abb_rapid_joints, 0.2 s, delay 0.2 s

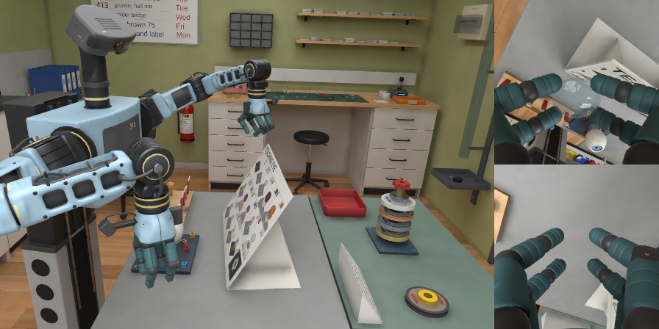R joints 117 91 -103 131 99 -101 -89, 339 -337 200, 0 0 -100, -64 77 0, 24, tips 19 -20 132, 19 20 131, -19 20 131, -19 -20 131. L joints 120 71 -97 107 -75 107 -5, 423 332 284, 2 1 -100, 73 -68 0, 22, tips 19 19 108, 19 -20 109, -19 -22 109, -19 21 109. Torso joints 726. Base. Camera 596 -903 638, -15 93 -34, 98 17 3
T_ROB_R: MoveAbsJ [117.5,91.0,-103.4,130.8,99.0,-100.8,-89.2], vmax, fine, tool0;
T_ROB_R: g_MoveTo 23.7;
T_ROB_R: Set_thumb [18.5,-19.9,131.6];
T_ROB_R: Set_index [18.6,20.0,131.3];
T_ROB_R: Set_middle [-18.6,19.7,131.1];
T_ROB_R: Set_ring [-18.6,-19.8,131.0];
T_ROB_L: MoveAbsJ [119.6,70.9,-97.0,107.1,-75.4,106.7,-5.2], vmax, fine, tool0;
T_ROB_L: g_MoveTo 22.2;
T_ROB_L: Set_thumb [18.6,18.8,108.3];
T_ROB_L: Set_index [18.6,-19.7,108.6];
T_ROB_L: Set_middle [-18.6,-21.6,109.3];
T_ROB_L: Set_ring [-18.6,21.5,108.9];
Set_torso [725.7];
Set_base [0.0,0.0,0.0];

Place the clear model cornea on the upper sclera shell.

T_ROB_R: g_MoveTo 23.6;
T_ROB_R: Set_thumb [18.5,-19.8,131.6];
T_ROB_R: Set_index [18.6,20.1,131.5];
T_ROB_R: Set_middle [-18.6,19.6,131.3];
T_ROB_R: Set_ring [-18.6,-20.5,131.2];
T_ROB_L: MoveAbsJ [124.1,69.7,-94.9,125.5,-64.4,104.9,15.8], vmax, fine, tool0;
T_ROB_L: g_MoveTo 7.7;
T_ROB_L: Set_thumb [18.6,16.9,107.6];
T_ROB_L: Set_index [18.6,-16.7,106.8];
T_ROB_L: Set_middle [-18.6,-17.3,107.2];
T_ROB_L: Set_ring [-18.6,17.4,106.9];
Set_base [0.0,-0.1,0.0];
